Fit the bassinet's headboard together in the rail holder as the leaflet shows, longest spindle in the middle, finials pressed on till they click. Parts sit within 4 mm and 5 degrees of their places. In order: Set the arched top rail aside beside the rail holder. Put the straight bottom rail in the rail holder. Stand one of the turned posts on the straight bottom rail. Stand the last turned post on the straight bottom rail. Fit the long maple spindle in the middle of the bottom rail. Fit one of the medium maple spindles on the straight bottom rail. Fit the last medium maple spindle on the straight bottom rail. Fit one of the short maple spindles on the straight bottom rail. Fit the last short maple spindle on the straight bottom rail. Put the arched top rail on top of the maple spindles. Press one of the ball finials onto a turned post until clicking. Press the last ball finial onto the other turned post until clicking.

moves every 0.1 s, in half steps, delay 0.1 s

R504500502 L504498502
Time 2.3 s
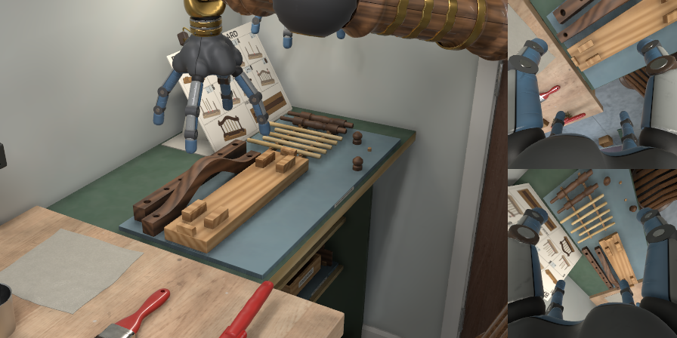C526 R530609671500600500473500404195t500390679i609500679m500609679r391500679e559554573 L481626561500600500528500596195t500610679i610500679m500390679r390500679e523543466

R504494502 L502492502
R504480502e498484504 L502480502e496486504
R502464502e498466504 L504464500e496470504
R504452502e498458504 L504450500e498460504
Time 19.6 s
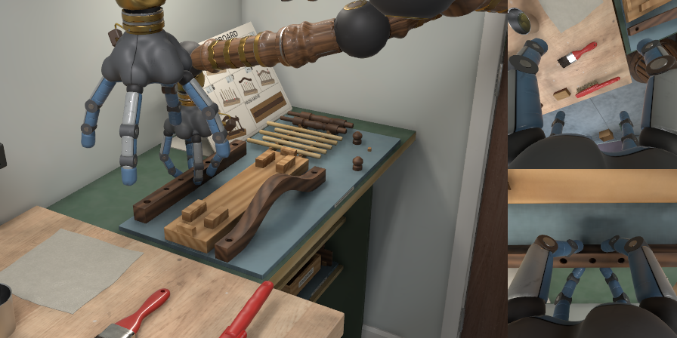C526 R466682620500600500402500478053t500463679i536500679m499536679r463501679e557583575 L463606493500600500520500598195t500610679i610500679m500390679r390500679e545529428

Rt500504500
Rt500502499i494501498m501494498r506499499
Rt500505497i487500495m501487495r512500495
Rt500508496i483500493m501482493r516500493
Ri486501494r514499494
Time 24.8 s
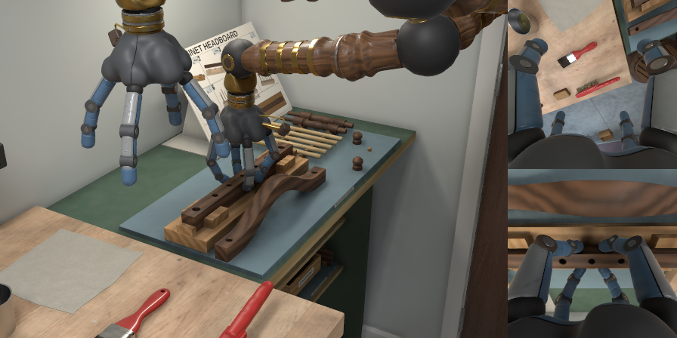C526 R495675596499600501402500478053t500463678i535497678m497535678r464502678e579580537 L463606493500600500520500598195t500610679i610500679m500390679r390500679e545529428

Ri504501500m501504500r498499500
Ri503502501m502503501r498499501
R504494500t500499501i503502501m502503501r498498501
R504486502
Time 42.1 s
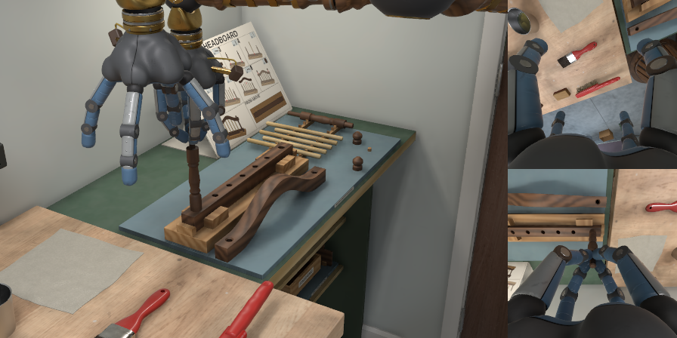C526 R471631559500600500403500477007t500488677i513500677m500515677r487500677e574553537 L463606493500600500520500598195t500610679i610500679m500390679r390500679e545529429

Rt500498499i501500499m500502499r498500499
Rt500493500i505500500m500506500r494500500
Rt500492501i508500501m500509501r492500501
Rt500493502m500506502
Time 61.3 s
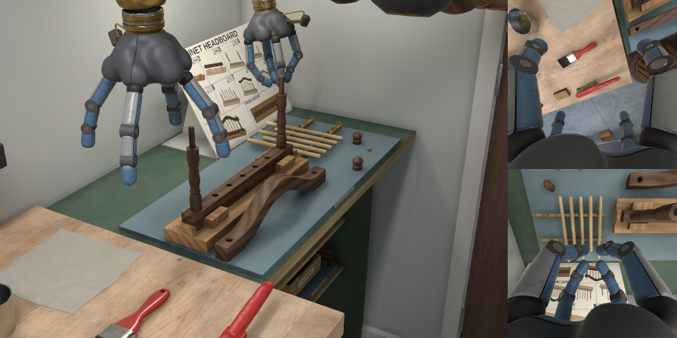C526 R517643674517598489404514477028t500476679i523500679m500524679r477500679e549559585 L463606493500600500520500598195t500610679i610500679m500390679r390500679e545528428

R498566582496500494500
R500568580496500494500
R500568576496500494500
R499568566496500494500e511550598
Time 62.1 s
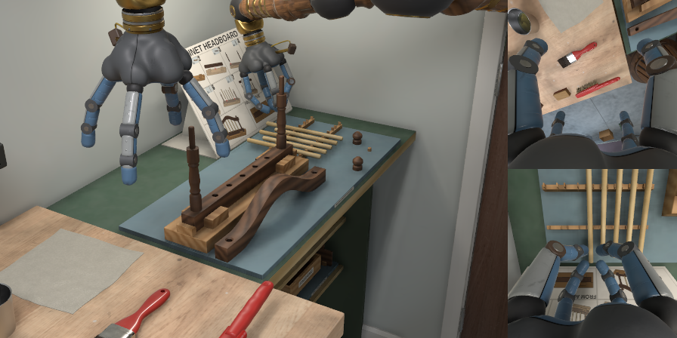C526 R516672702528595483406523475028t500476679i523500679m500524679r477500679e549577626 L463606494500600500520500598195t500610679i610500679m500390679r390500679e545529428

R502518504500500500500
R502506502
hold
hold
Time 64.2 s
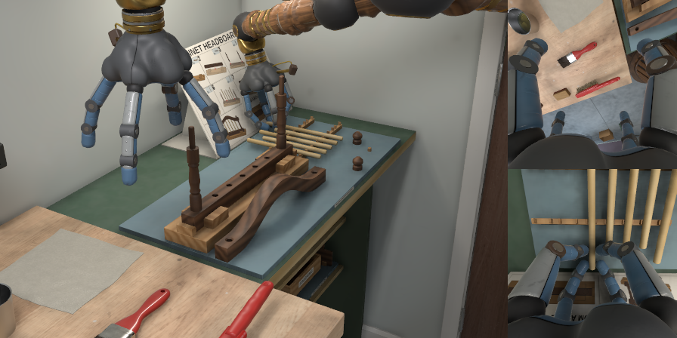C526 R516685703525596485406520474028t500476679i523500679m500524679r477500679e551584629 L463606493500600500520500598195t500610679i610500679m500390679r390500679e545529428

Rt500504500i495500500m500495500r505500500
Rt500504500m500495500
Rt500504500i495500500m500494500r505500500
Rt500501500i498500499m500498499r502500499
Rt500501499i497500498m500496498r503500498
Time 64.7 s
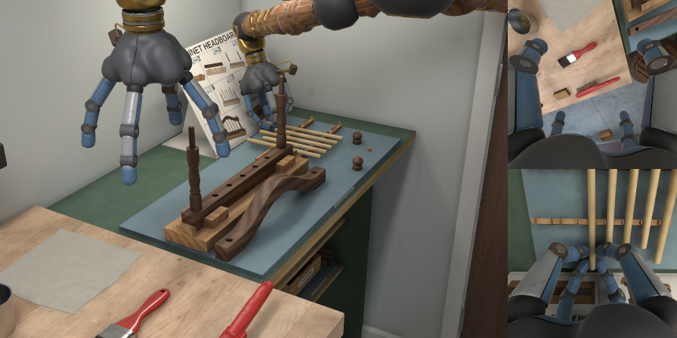C526 R516685703525596485406520474021t500480679i520500679m500520680r480500679e551584629 L463606493500600500520500598195t500610679i610500679m500390679r390500679e545529428

R504496500
R504482500m499497498
R504462500m499498498
R508446496
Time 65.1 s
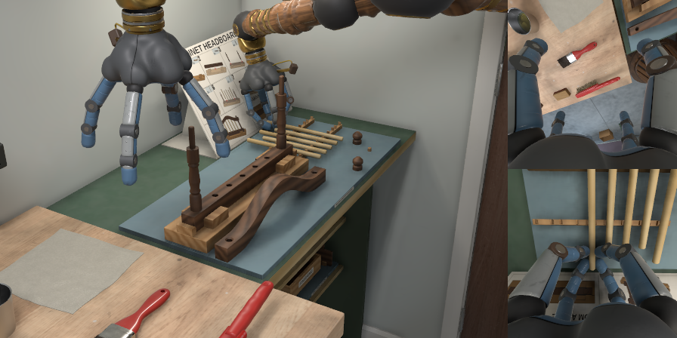C526 R516683703525596485406520474020t500479679i519500678m501519679r481499679e551583628 L463606494500600500520500598195t500610679i610500679m500390679r390500679e545529428

R516434491
R525420487t500502499i499498500m499499500r502501499
R533408482m499500500
R545406476t500501500i499500500m500499500
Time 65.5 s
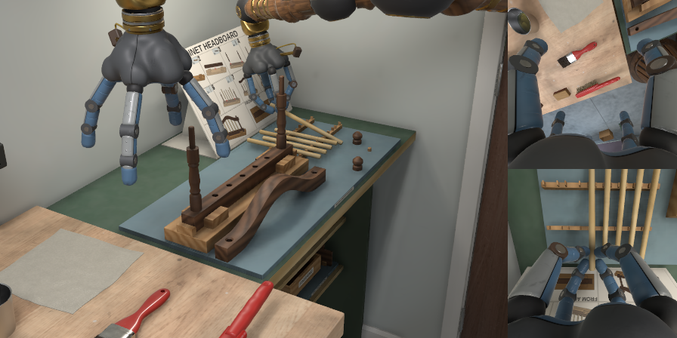C526 R519669701524596485405520474018t500480678i518500678m500518678r482500678e548576621 L463606494500600500520500598195t500610679i610500679m500390679r390500679e545529428

R557408471i499501499
R566414465i499501499
R574424458m500498500r501500500
R578438456t500501501i501500501m500500501r500500501
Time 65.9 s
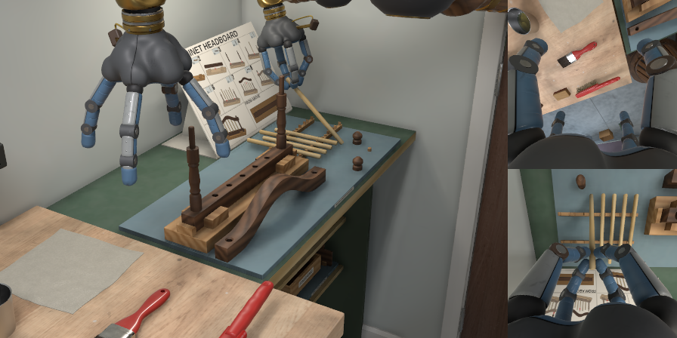C526 R530650695523596485405519475016t500481678i517500677m500517678r483500678e546566607 L463606493500600500520500598195t500610679i610500679m500390679r390500679e545529428

R576450458t500504501i498500502m500497501r502500501e505488446
R570466462m500496501r503500501e506496458
R557478471t500505500i496500500m500495500r504500500e506500464
R533490484t500506500i494500500m500494500r505500500
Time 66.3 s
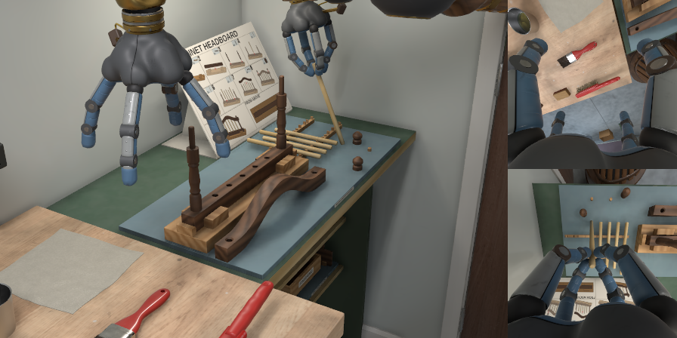C526 R546639685523596485405519475012t500484679i516500679m500515679r484500679e547561593 L463606493500600500520500598195t500610679i610500679m500390679r390500679e545529428

Rt500501500i494500500m500499500r503500500
R502500502t500503498i497500498m500495497r503500498
Ri497500496r503500497
Ri497500497
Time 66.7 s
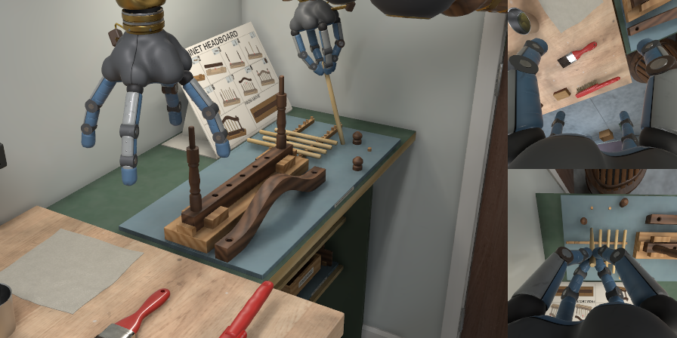C526 R550637683524596485405520474009t500485680i514500681m500515680r485500680e548561591 L463606493500600500520500598195t500610679i610500679m500390679r390500679e545529428

hold
Rt500505497i494501497m500492496r506500497
R502492502t500513492i482501489m500480488r518500490
R502486500t500522486i470500479m500468478r530500480
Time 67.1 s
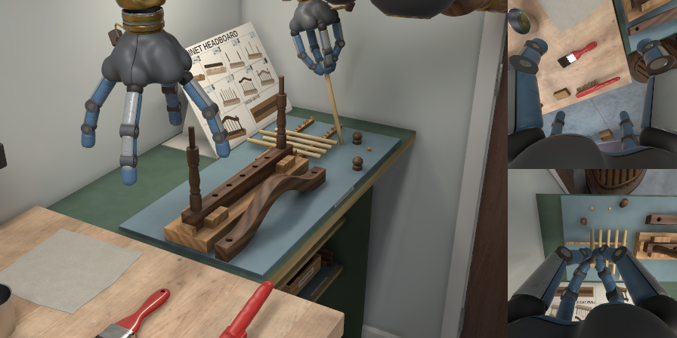C526 R550637683525596485406520474008t500486679i514500679m500514680r486500679e548561591 L463606493500600500520500598195t500610679i610500679m500390679r390500679e545529428

R500474492t500526482i464500472m500461470r536500473
R495464482500500502500
R488456465502500504500r534500474
R483452447502500504500
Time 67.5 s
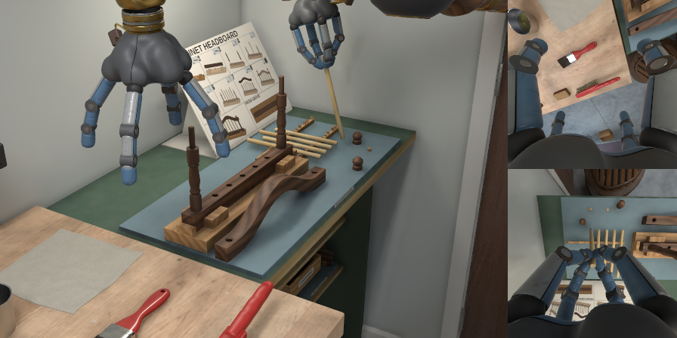C526 R549632681524596485405520474005t500488678i513500678m501513679r488500678e548558588 L463606494500600500520500598195t500610679i610500679m500390679r390500679e545529428

R474452429502500504500
R470458417502500504500
R467460414502500506500
R467464412502500506500
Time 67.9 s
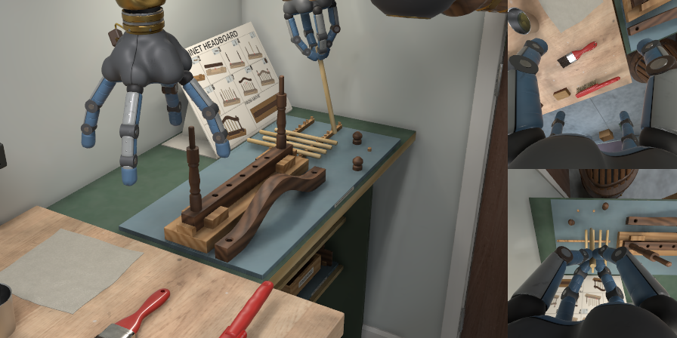C526 R543622666521597488405517475005t500488678i513500678m501512679r488500678e552551573 L463606493500600500520500598195t500610679i610500679m500390679r390500679e545529428

R467464412502500506500
R467464412502502506500e540450430
R467466410502502506500e543442436
R465468410502500506500
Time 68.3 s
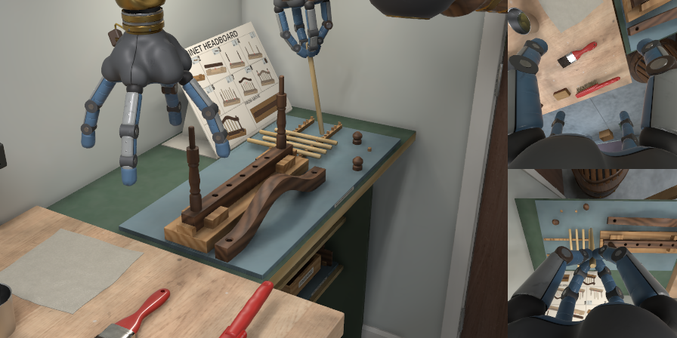C526 R535614646516598490404514476005t500488678i513500678m501512679r488500678e561544555 L463606493500600500520500598195t500610679i610500679m500390679r390500679e545529428

R465472410502500506500
R465476408502500506500
R465482406502500506500
R465486406502500506500
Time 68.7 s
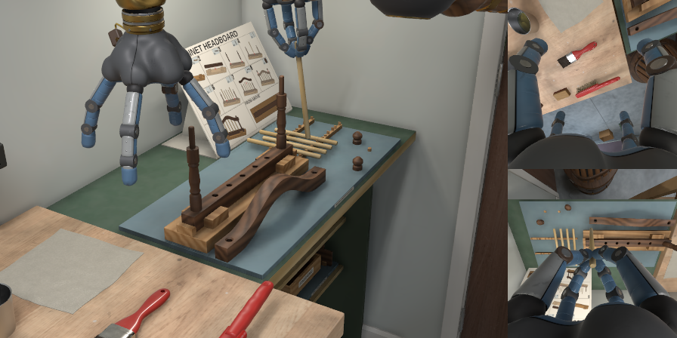C526 R527608625512599493403510476005t500488678i513500678m501512679r488500678e572539541 L463606493500600500520500598195t500610679i610500679m500390679r390500679e545529428

R463492408502500506500
R459498412502500506500
R452506422502500508500
R443514435502500508500i465501473m499462470
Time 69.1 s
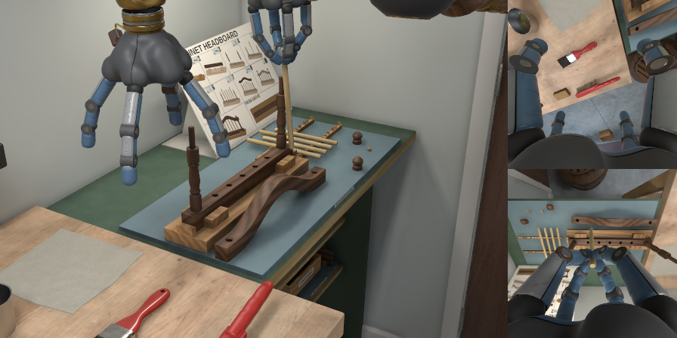C526 R517607605508600496403507477005t500488678i513500678m501512679r488500678e582539530 L463606493500600500520500598195t500610679i610500679m500390679r390500679e545529428

R438520457502500508500
R437526479502500508500
R446526499502500508500
R456520508500500508500
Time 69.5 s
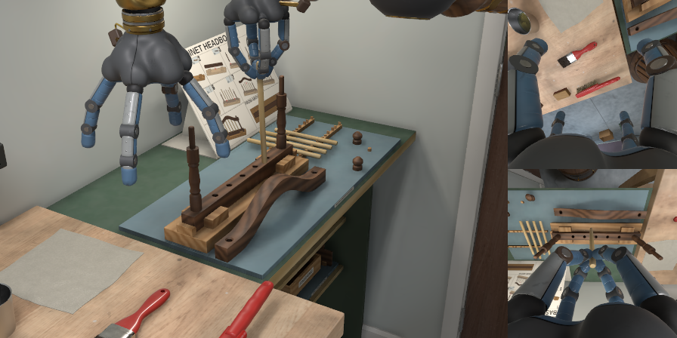C526 R503611594503600499403503477005t500488678i513500678m501513679r488500678e582543529 L463606493500600500520500598195t500610679i610500679m500390679r390500679e545529429

R473512511
R489506511
R498502508500500502500
hold
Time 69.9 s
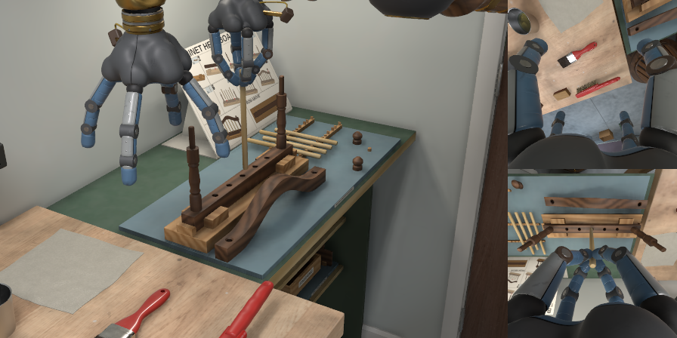C526 R496614595501600500403501477005t500488678i513500678m501513679r488500678e579545532 L463606493500600500520500598195t500610679i610500679m500390679r390500679e545529428

hold
hold
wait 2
R502498504
hold
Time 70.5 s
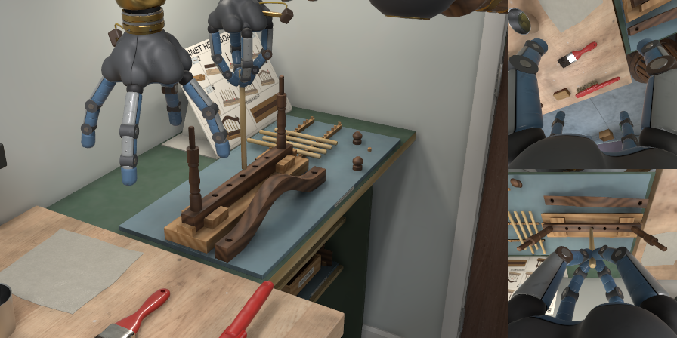C526 R496615596500600500403500477005t500488678i513500678m501513679r488500678e579545532 L463606493500600500520500598195t500610679i610500679m500390679r390500679e545529428

hold
Rm498461469r534500475
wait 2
R504500502
R502502502
R500504500
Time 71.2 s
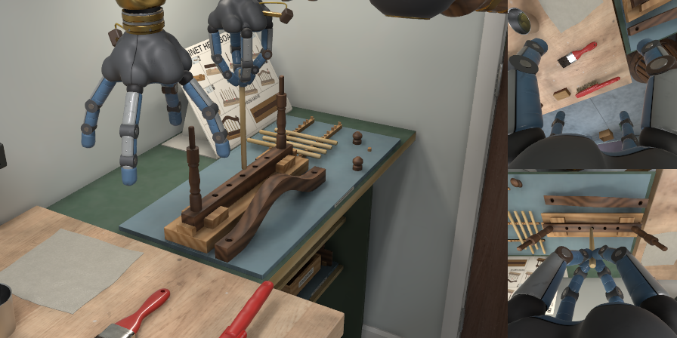C526 R496615596500600500403500477005t500488678i513500678m500512679r488500678e579545532 L463606493500600500520500598195t500610679i610500679m500390679r390500679e545529428

R500506500
R500508500
R500508500
hold
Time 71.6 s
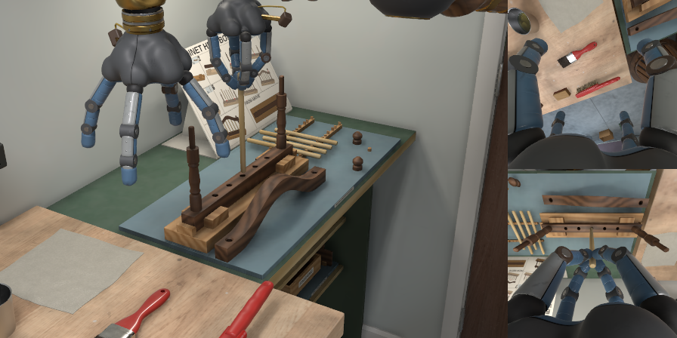C526 R495617595500600500403500477005t500488678i513500678m500512679r488500678e579546532 L463606493500600500520500598195t500610679i610500679m500390679r390500679e545529428

R502502502
R502504502
R502508502
R504510502
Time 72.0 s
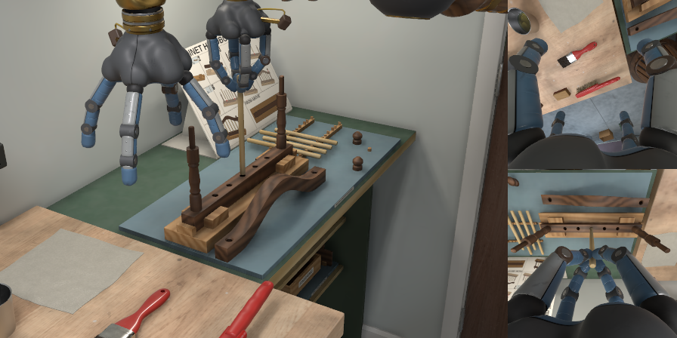C526 R495618595500600500403500477005t500488678i513500678m500512679r488500678e579547532 L463606493500600500520500598195t500610679i610500679m500390679r390500679e545529428

R504514504
R504520506
R504524506
R504524506
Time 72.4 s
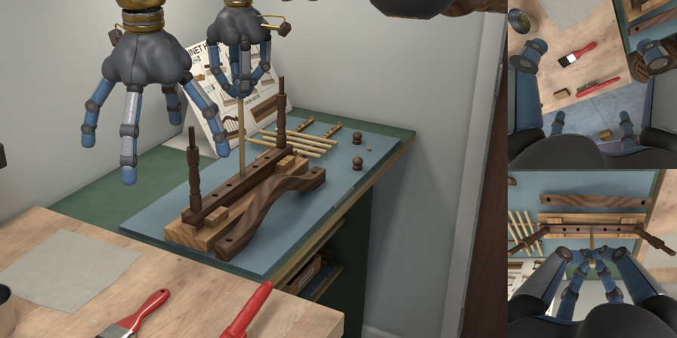C526 R495622596500600500403500477005t500488678i513500678m500512679r488500678e578549533 L463606493500600500520500598195t500610679i610500679m500390679r390500679e545529428

R504520506
R504510506
hold
hold
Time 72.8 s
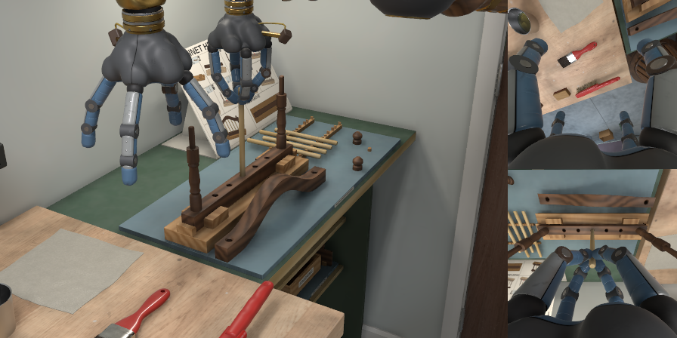C526 R495625597500600500403500477005t500488678i513500678m500512679r488500678e578551533 L463606493500600500520500598195t500610679i610500679m500390679r390500679e545529428

hold
Rt500513492i481501488m499478486r518500489
Rt500499500i499500500m500499500r501500500
Ri501500500m500501500r499500500
Rt500499500i501500500m500501500r499500500
Rt500499499i501500499m500502499r499500499
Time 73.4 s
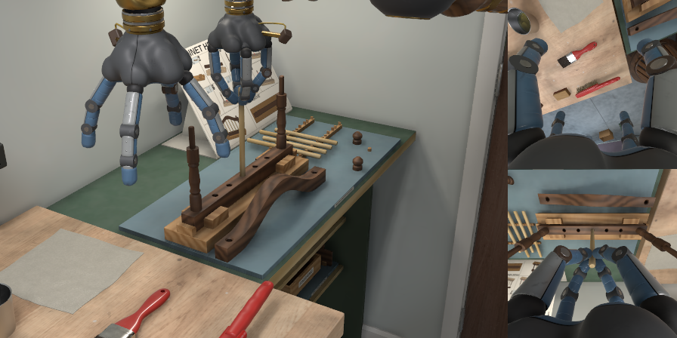C526 R495625597500600500403500477009t500485679i515500679m500514680r485500679e578551533 L463606493500600500520500598195t500610679i610500679m500390679r390500679e545529429

Rt500498499i502500499m500502499r498500499
Rt500491499i509500499m500510499r491500499
Rt500491500i510500500r490500500
Rt500494501i507500501m500507500r493500501
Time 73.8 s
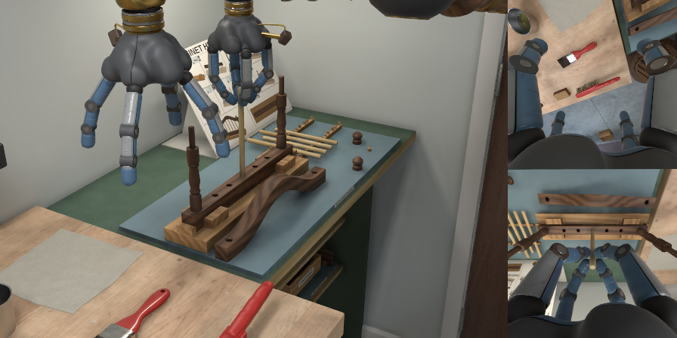C526 R495626597500600500403500477020t500480678i519500677m500519678r481500677e578551533 L463606493500600500520500598195t500610679i610500679m500390679r390500679e545529428

hold
R502496502
R502490502
R502478502
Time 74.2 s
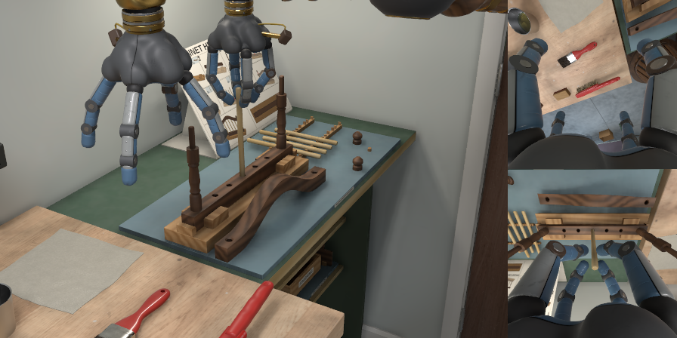C526 R495625597500600500403500477028t500476679i524500678m500524678r476500678e578551533 L463606493500600500520500598195t500610679i610500679m500390679r390500679e545529428

R504462502
R504448506
R505436512e491480511
R507434526500500498500e483476519
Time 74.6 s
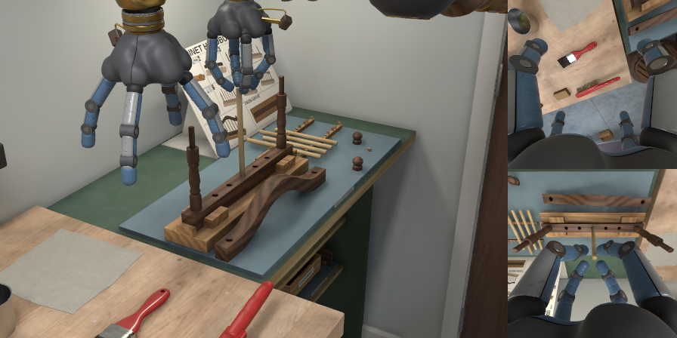C526 R495616597500600500403500477028t500476679i524500678m500524678r476500678e578547533 L463606493500600500520500598195t500610679i610500679m500390679r390500679e545529428

R510438542498500496500
R511452561496500494500
R514472579496500492500
R515492591495500490500
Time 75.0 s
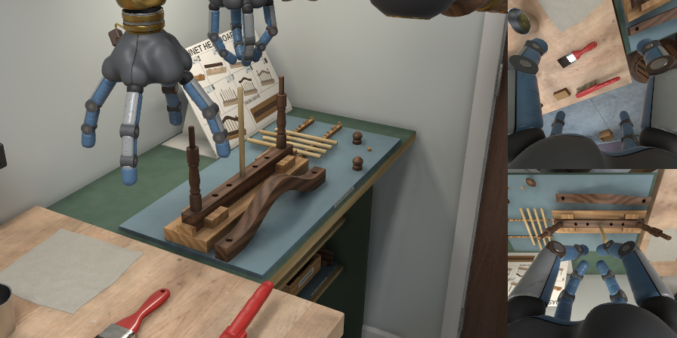C526 R497604607503600498403502477028t500476679i524500678m500524678r476500678e574540538 L463606493500600500520500598195t500610679i610500679m500390679r390500679e545529428

R519508597493500490500
R519524597493500490500
R519536593493500490500
R517548587495500490500
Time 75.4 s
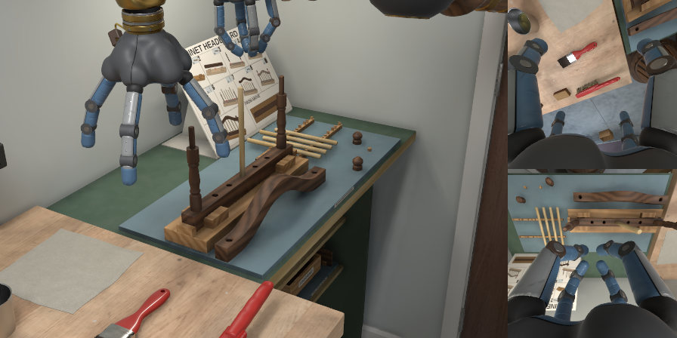C526 R500608628510599493403509477028t500476679i524500678m500524678r476500678e564539552 L463606494500600500520500598195t500610679i610500679m500390679r390500679e545529428

R516560583495500490500
R514568579496500492500
R514570575494500492500
R514572573494500492500
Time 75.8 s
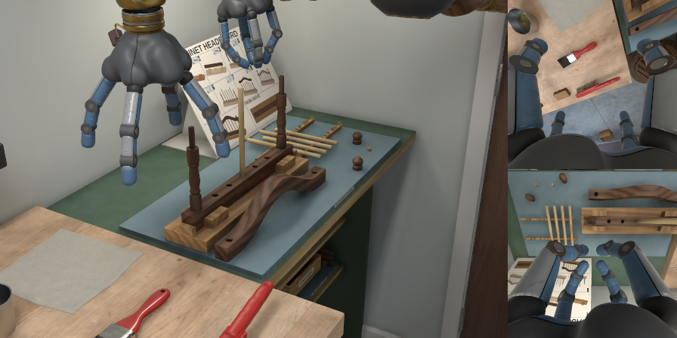C526 R503621645518598489404515476028t500476679i524500678m500524678r476500678e555545567 L463606493500600500520500598195t500610679i610500679m500390679r390500679e545529428

R514574573496500492500
R516576571496500492500
R516574571496500492500
R514574571496500492500
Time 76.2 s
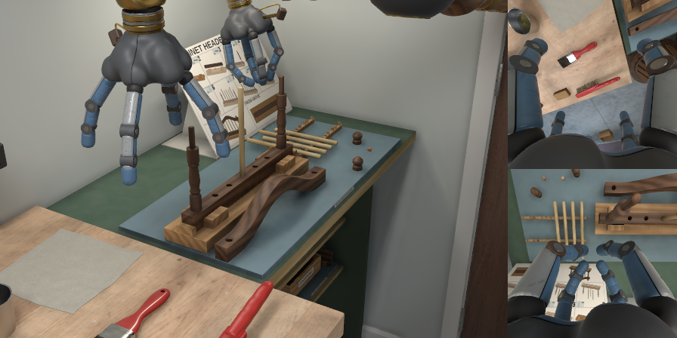C526 R506638661525596485405521475028t500476679i524500678m500524678r476500678e549555584 L463606493500600500520500598195t500610679i610500679m500390679r390500679e545529428

R514574571496500492500
R514576571496502492500
R514576569496502494500
R513576561496500494500
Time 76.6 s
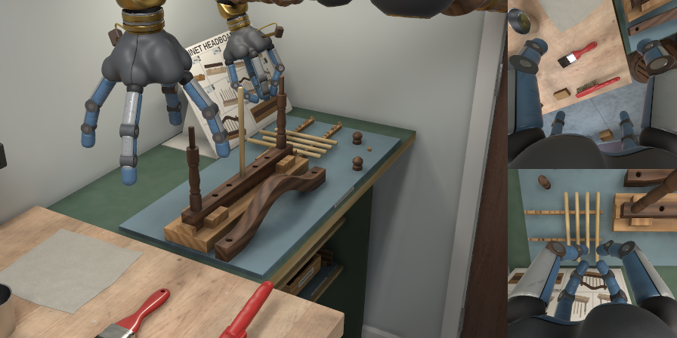C526 R509655676532593481407527475028t500476679i524500678m500524678r476500678e546565604 L463606493500600500520500598195t500610679i610500679m500390679r390500679e545529428

R511574552496500496500
R508568540498500498500
R507556528498500500500
R505540514
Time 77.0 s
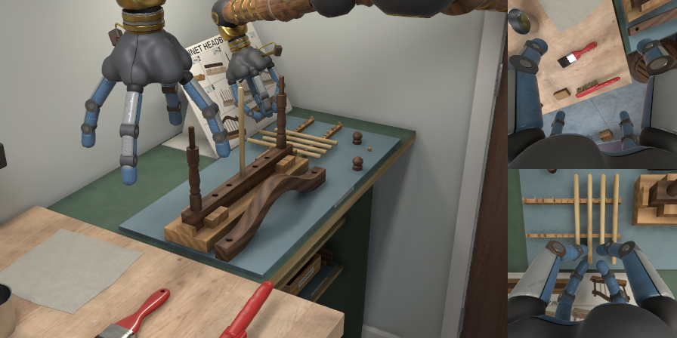C526 R511670686536591478408530474028t500476679i524500678m500524678r476500678e548575622 L463606494500600500520500598195t500610679i610500679m500390679r390500679e545529428

R504524508500500502500
R504512502
hold
hold
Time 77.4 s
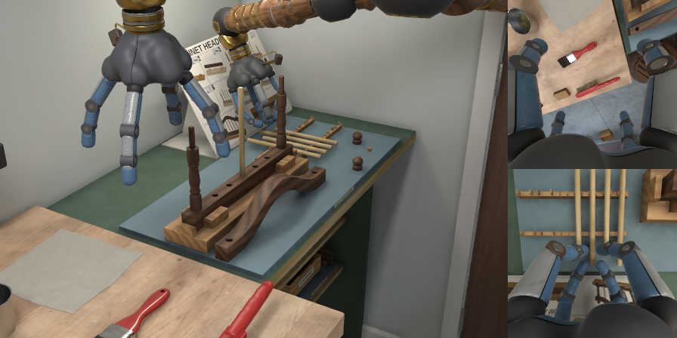C526 R511675687536591478408530473028t500476679i524500678m500524678r476500678e550579627 L463606493500600500520500598195t500610679i610500679m500390679r390500679e545529428

R502498502
hold
hold
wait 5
R504512500
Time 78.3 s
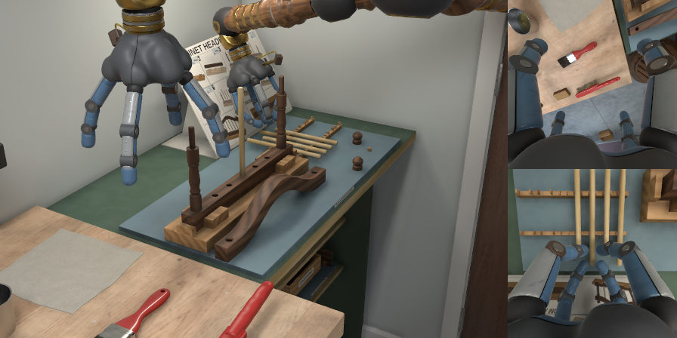C526 R511675687536591478408530473028t500476679i524500678m500524678r476500678e550579626 L463606493500600500520500598195t500610679i610500679m500390679r390500679e545529428

R502526500
R504532502
R502530502500500500500
R504528500
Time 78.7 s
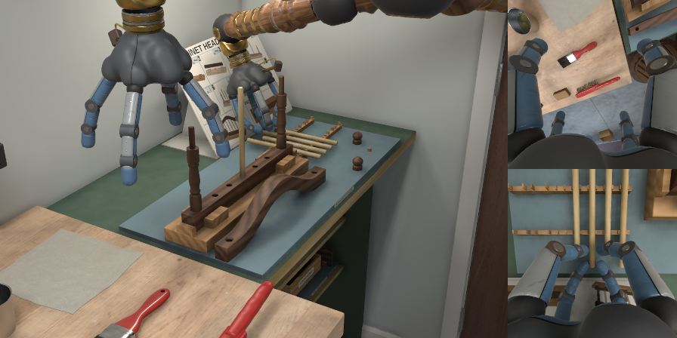C526 R511681687536591478408530473028t500476679i524500678m500524678r476500678e550581628 L463606493500600500520500598195t500610679i610500679m500390679r390500679e545529428

R504522500
R504512502
hold
hold
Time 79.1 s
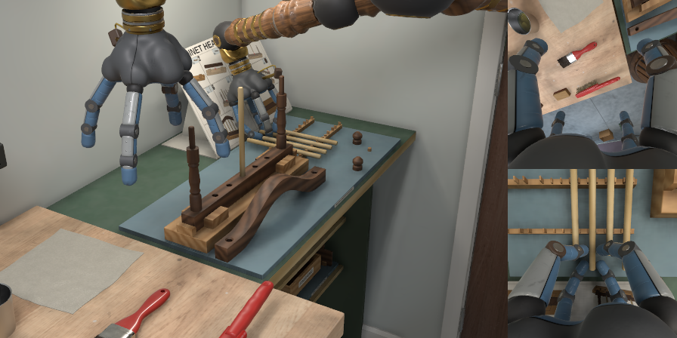C526 R511685688536591478408530474028t500476679i524500678m501524678r476500678e552584630 L463606493500600500520500598195t500610679i610500679m500390679r390500679e545529428

Rm499500501r500500501
hold
R504498498
R504500498
hold
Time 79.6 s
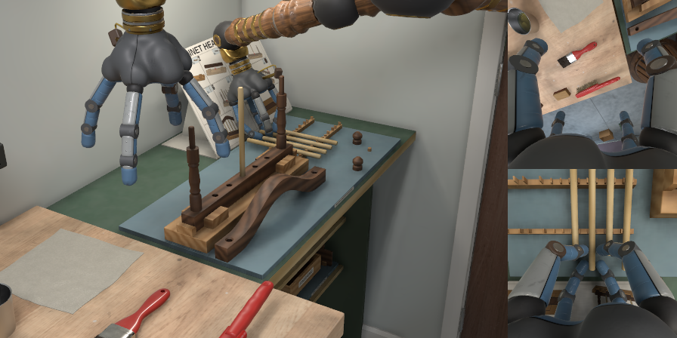C526 R511685687536591478408530474028t500476679i524500678m500524679r476500679e552584630 L463606493500600500520500598195t500610679i610500679m500390679r390500679e545529428

hold
Rt500505500i496500500m500495500r505500500
hold
R504500500t500505500i496500501m500495500r506500500
Rt500505500i495500501m500494500r506500500
Rt500500499i495500500m500499500r506500500
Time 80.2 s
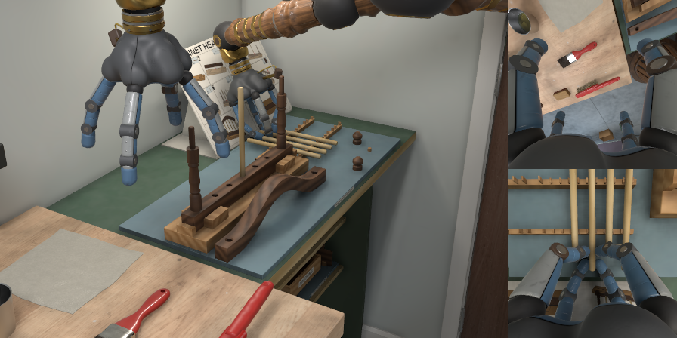C526 R511685687536591478408530474020t500480679i521500679m500520679r481500679e552584630 L463606493500600500520500598195t500610679i610500679m500390679r390500679e545529428

Rt500502499i498500499m500498499r503500499
Rt500504498i496500497m500495497r504501497
hold
R504490500t500503499
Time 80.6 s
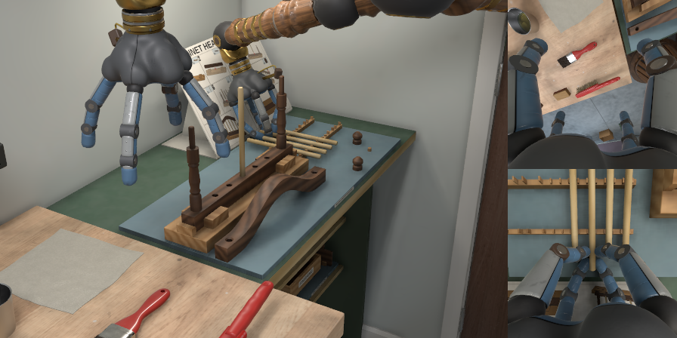C526 R511685687536591478408530474018t500481679i519500679m500519680r483499680e552584630 L463606493500600500520500598195t500610679i610500679m500390679r390500679e545529428

R504476500m499496498
R506462498i497498499
R510452497
R514440493
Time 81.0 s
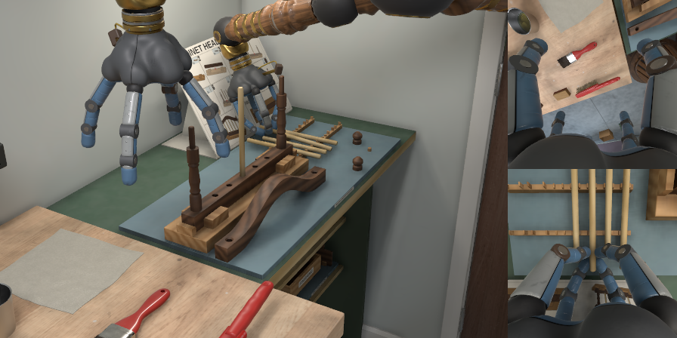C526 R511681687536591478408530474016t500482679i518501679m501518679r483499679e550581627 L463606494500600500520500598195t500610679i610500679m500390679r390500679e545529428

R522428491
R529420484
R539418478
R545420474t500502499e495474442
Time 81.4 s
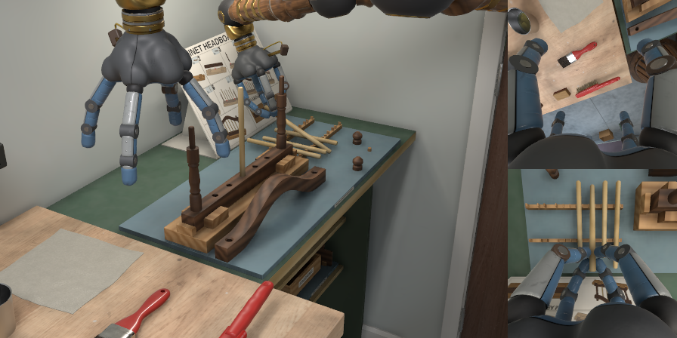C526 R515666685535591478408529474014t500483679i518500679m500516678r484500678e547573617 L463606493500600500520500598195t500610679i610500679m500390679r390500679e545529428

R552426469e497476442
R558436467i498501499m500498499r502500499
R560444465
R556456469
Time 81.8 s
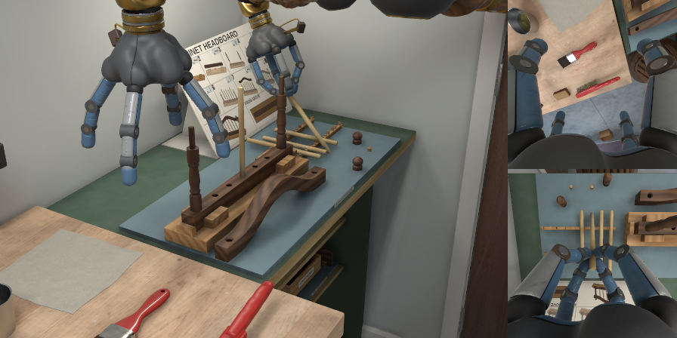C526 R526650678535591478408529474012t500484678i517499678m500515678r485500678e547566601 L463606493500600500520500598195t500610679i610500679m500390679r390500679e545529428

R551468473
R535482482
R518494493
hold
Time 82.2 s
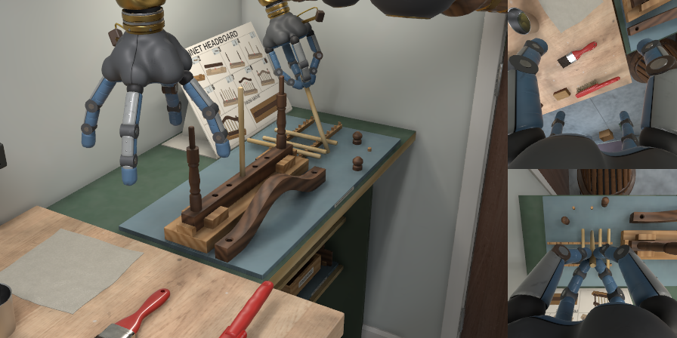C526 R536643671535591478408529474011t500484678i516500678m500515678r486500678e548562591 L463606493500600500520500598195t500610679i610500679m500390679r390500679e545529428

hold
R502500502
hold
R504498502t500503499i496500498m500496498r504500498
